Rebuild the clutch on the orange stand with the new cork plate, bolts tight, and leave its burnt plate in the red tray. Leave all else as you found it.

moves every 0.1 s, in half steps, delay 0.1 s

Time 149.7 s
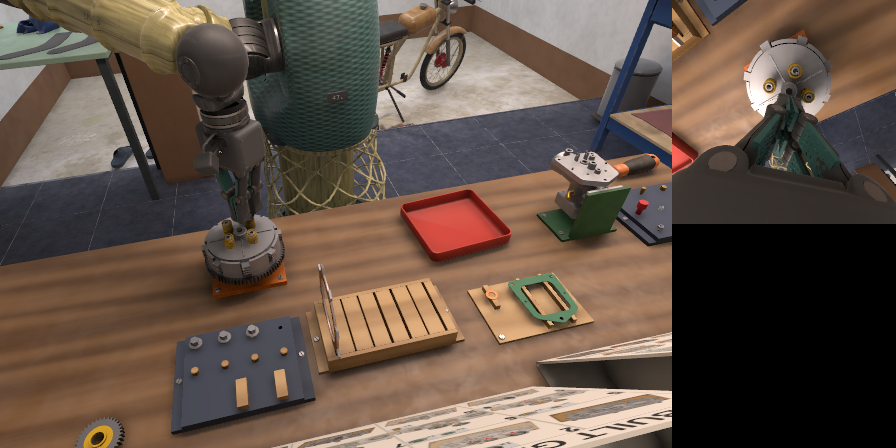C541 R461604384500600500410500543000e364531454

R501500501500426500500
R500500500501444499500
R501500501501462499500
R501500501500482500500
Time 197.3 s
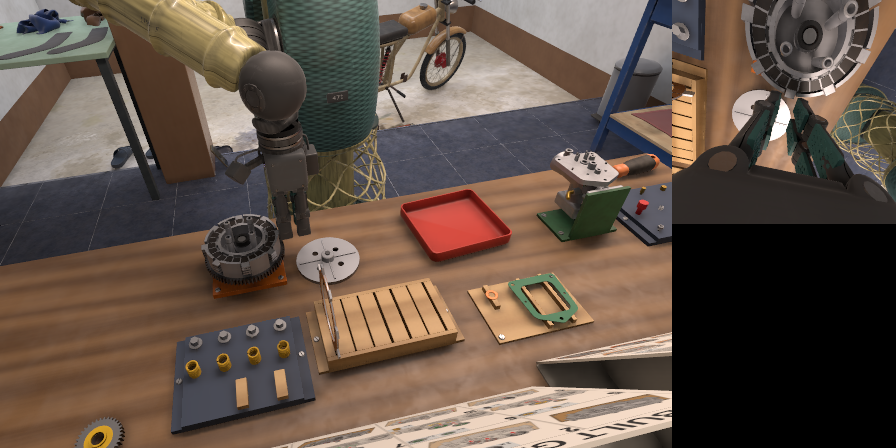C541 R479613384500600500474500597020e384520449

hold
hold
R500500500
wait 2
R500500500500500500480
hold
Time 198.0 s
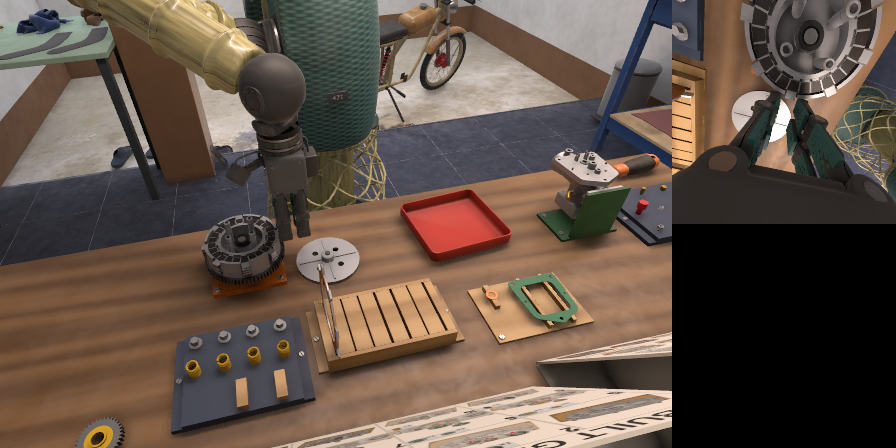C541 R479614384500600500474500597020e383520449

hold
hold
R501496501
R501486501
R500476500
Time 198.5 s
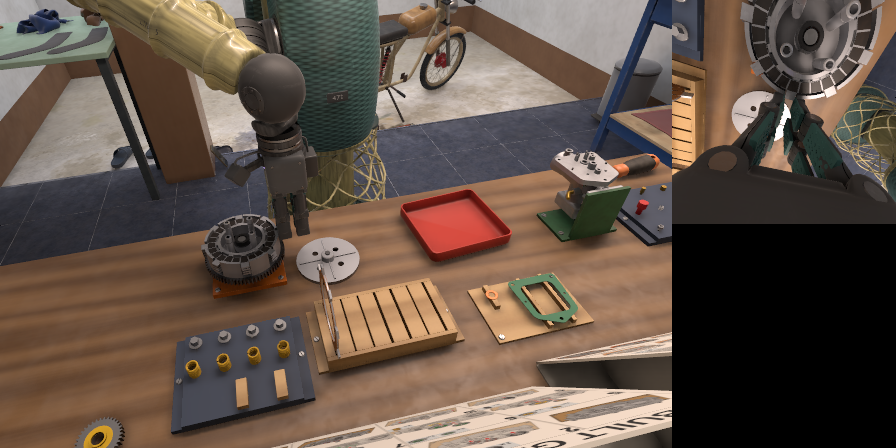C541 R479614384500600500474500597011e383520449

R500470500
R501468501e497494506
R501466501e497494506
R500470500e499494507
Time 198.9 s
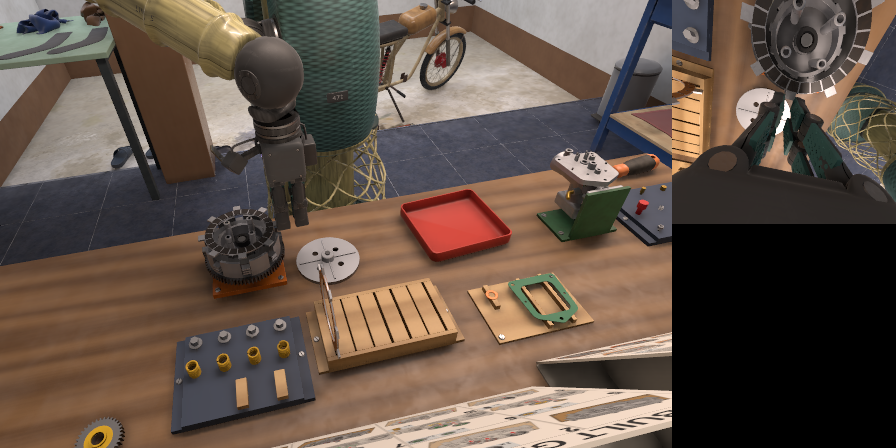C541 R479608384500600500474500597011e383519450

R500482500
hold
hold
hold
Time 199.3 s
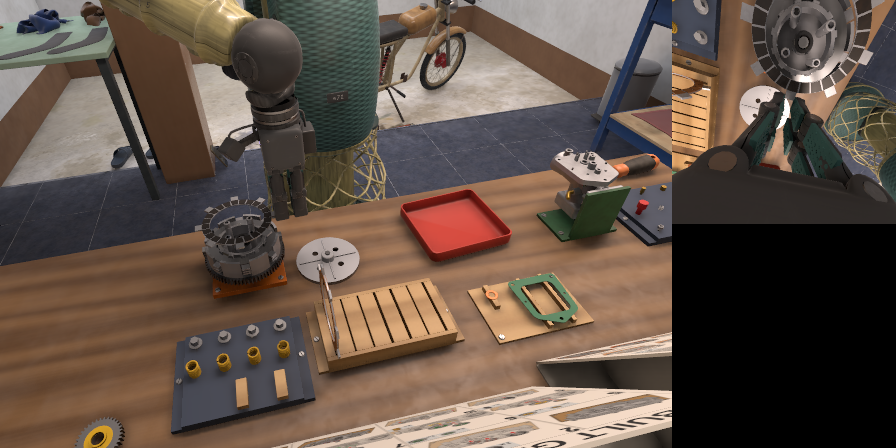C541 R478604384500600500474500597011e382518451

R530498507
R559498514
R581500519
R589498521e565488480
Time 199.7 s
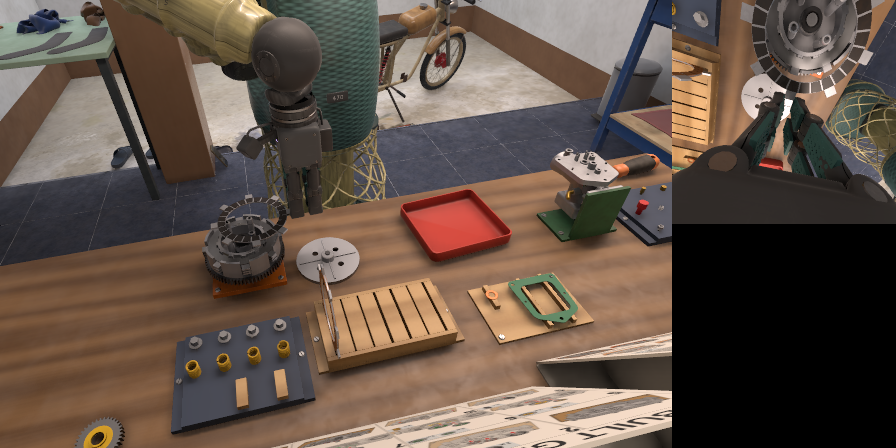C541 R487604385500600500474500597011e387516450

R590498523500498500500e568490480
R590500520e569490482
R592500521e572490485
R593498523e572492487
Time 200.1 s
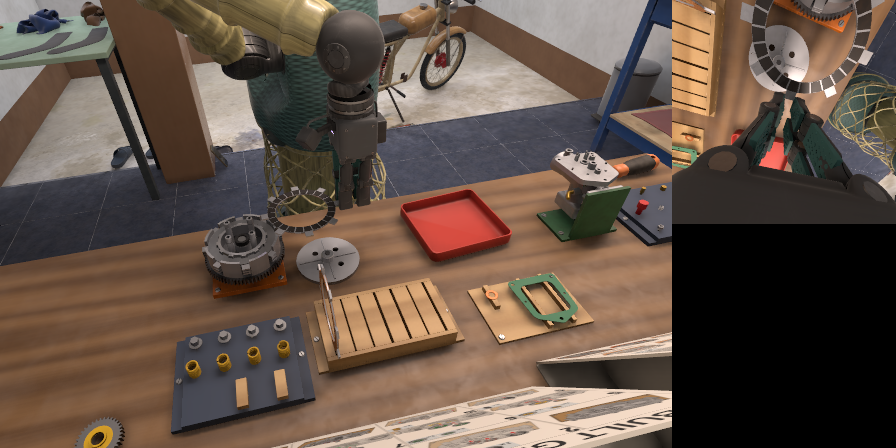C541 R506604390499600500473500596011e403513446

R592498521499498499500
R590498520
R590500523
R592500521e575502490
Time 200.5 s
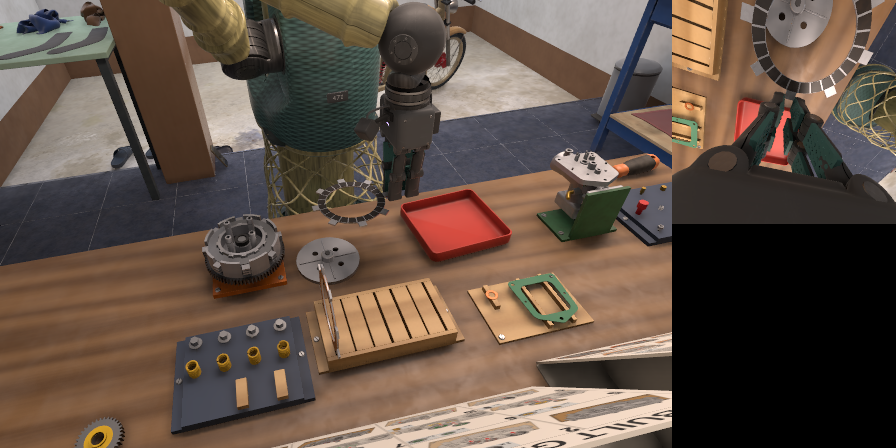C541 R526604395500600500472500596011e420511444

R592500521500498500500e575506490
R590500520e578506496
R590500523e578506499
R592500524
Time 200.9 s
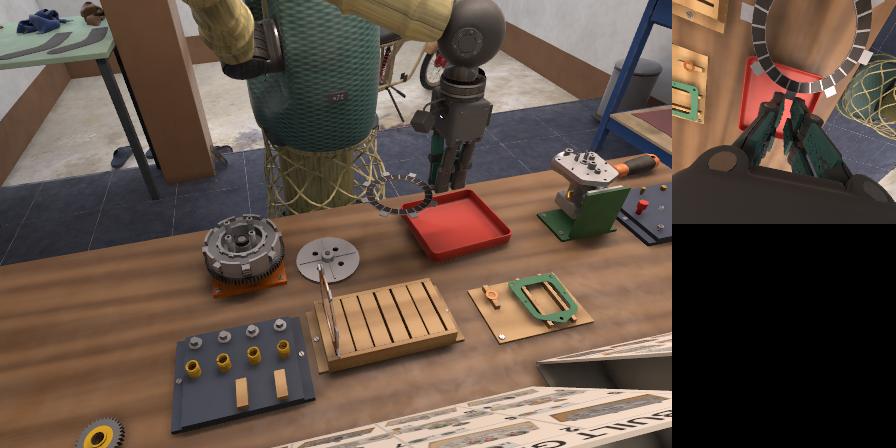C541 R546604399499600500472500596011e437512442

R590500520
R586508519499498499500
R568536517e559524492
R542562511
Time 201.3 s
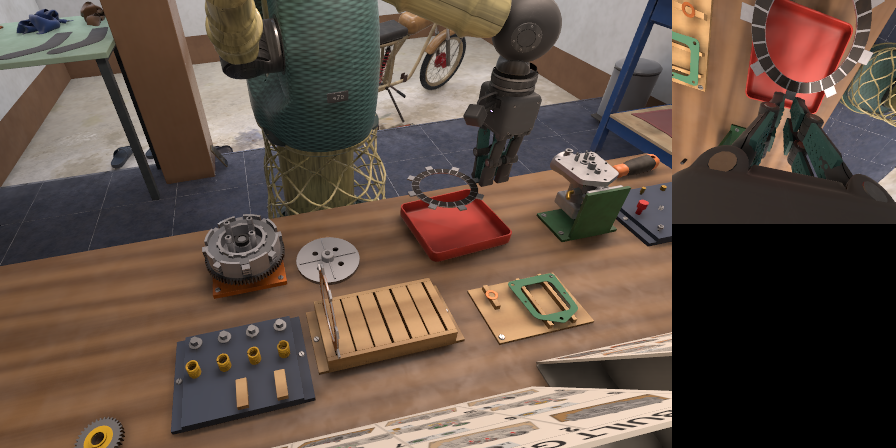C541 R566605404499600500471500596011e455513443

R517566503501500499500
R504554501
R500530503
R499510501
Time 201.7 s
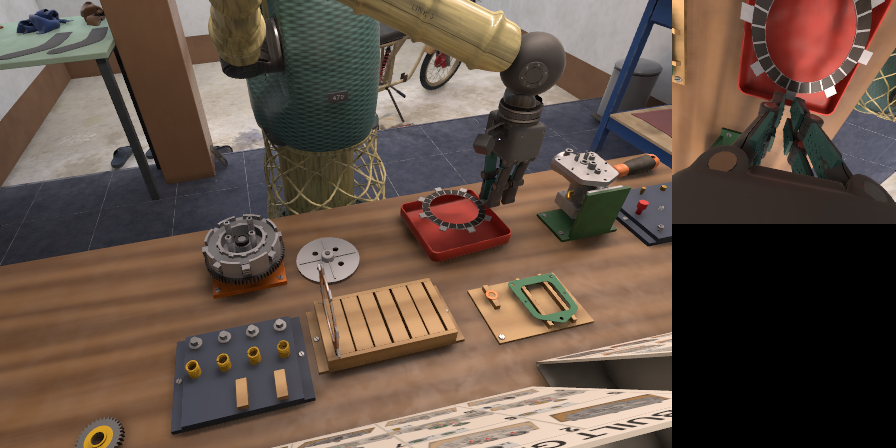C541 R569618405500600501471499596011e461519440

hold
hold
hold
R503504503500498497500
R504508504500498494500
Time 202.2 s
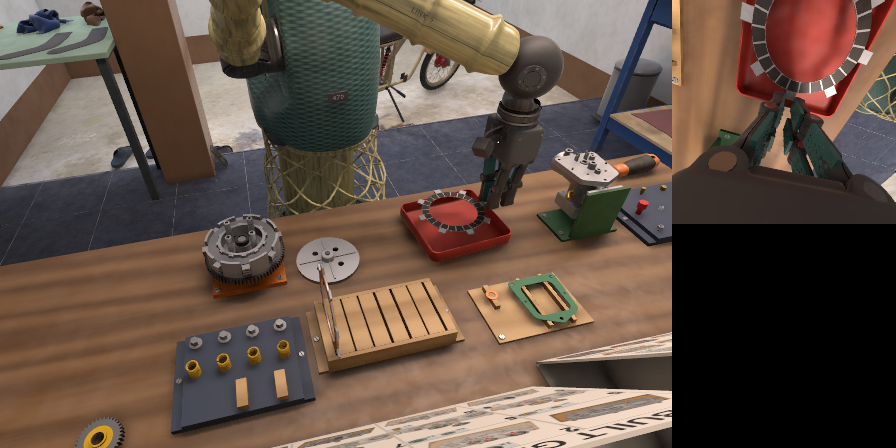C541 R569619405500600500471500596011e461520440

R503510503503498492500
R499508501506500486500
R496508499507500482500
R492508497504500487500
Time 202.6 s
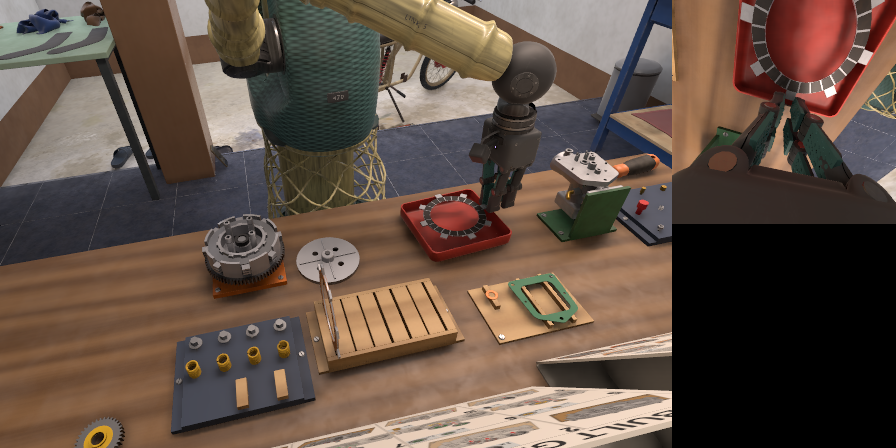C541 R570621405507600502470500595011e458521438

R492508497
R496508501499500504500
R499510501497500506500
R500510500497500506500
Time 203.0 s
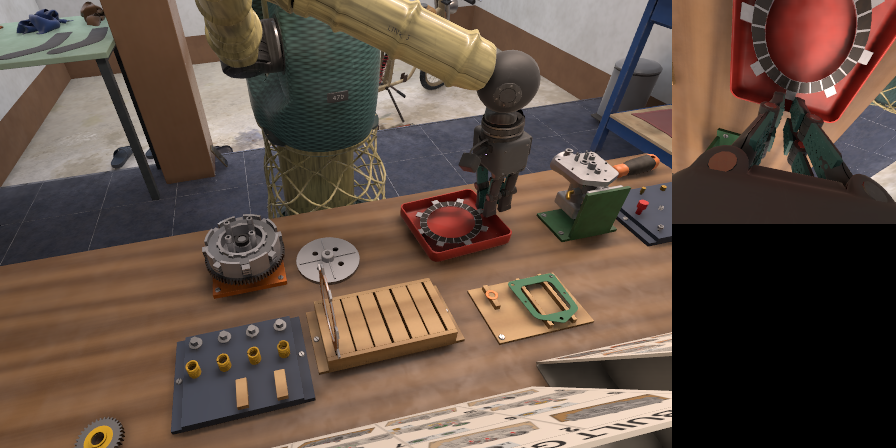C541 R568622405511599504469500595011e454523436

R500510500499500507500
R501510501499500507500
R501512501497500506500
R501512501497500506500e514504500
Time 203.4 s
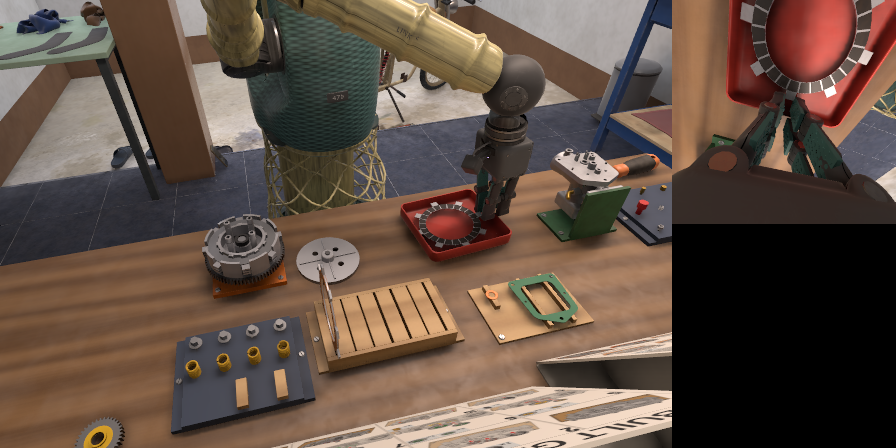C541 R568625405507600503469500595011e457523437

R500510500497500506500
R501510499499500507500
R503510500499500507500
R501510501497500506500
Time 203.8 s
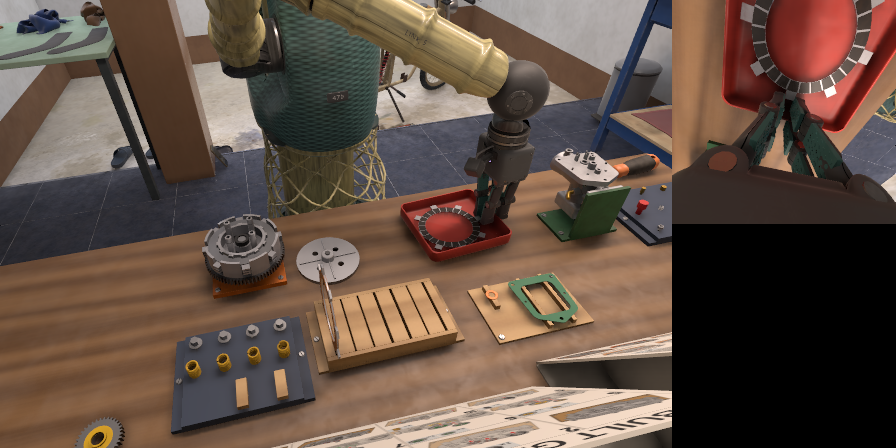C541 R569627405502600501469500595011e460523437

R500500500500500500500
hold
hold
hold
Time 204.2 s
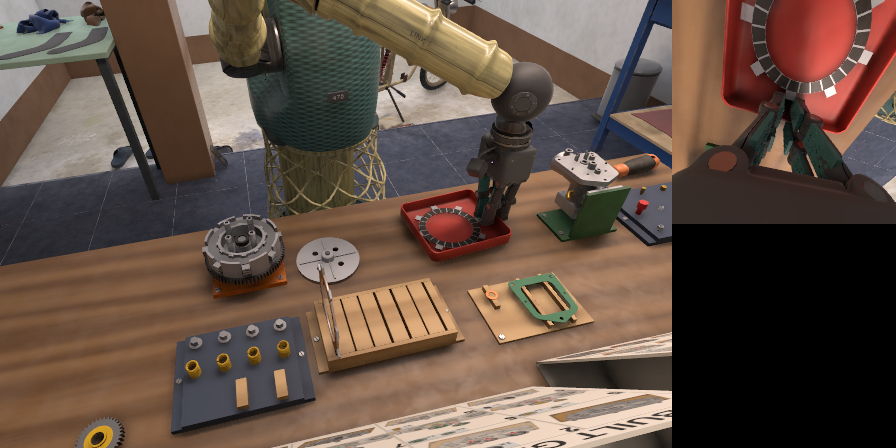C541 R569628405501600501470500595011e462523437

hold
hold
hold
R501498501
R501498501500500500510
